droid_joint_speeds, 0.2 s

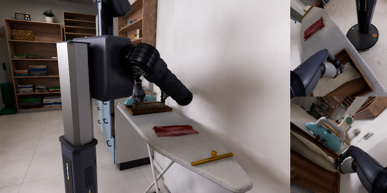R joints 53 10 -56 63 78 -43 -38, 640 82 950, 14 31 -94, 39 86 34, 0, tips 16 39 125, 23 49 125, 8 49 126, -10 43 56, -22 42 51. L joints 73 49 -89 109 90 -73 -55, 431 176 952, 14 32 -94, 38 86 34, 0, tips 17 -37 125, 22 -51 126, 8 -48 126, -10 -43 56, -22 -42 51. Torso joints 779. Base. Camera -437 -691 1289, 73 65 -23, 67 -74 3

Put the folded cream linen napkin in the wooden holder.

[-0.10, 0.04, -0.03, -0.06, 0.00, -0.03, -0.08, 1.00, 0.000, 0.000, 0.000, 0.000, 0.000, 0.000, 0.000, 0.000, 0.000, 0.000, 0.000, 0.000, 0.000, 0.000, 0.000, -0.23, -0.08, -0.04, -0.08, -0.10, 0.25, -0.05, 1.00, 0.000, 0.000, 0.000, 0.000, 0.000, 0.000, 0.000, 0.000, 0.000, 0.000, 0.000, 0.000, 0.000, 0.000, 0.000, 0.000, 0.000, 0.000, 0.00]
